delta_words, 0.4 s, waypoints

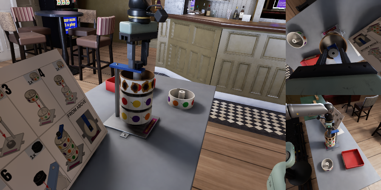R -6 184 590, 0 100 -1, -71 0 -70, 42. Camera 410, 2 45 89, 100 -5 0

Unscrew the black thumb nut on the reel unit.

R near 1 cw 7
